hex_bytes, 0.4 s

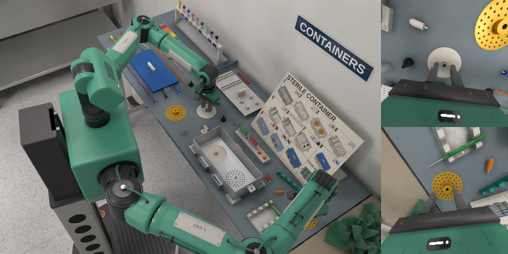R 430 1214 590, 1 100 -1, -28 1 96, 44. L 79 1247 1143, 0 100 0, -73 0 68, 30. Base. Camera 1274, 0 77 63, 100 0 0

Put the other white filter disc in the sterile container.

8008008008008008009927FC7FE879800800800B9A800800800
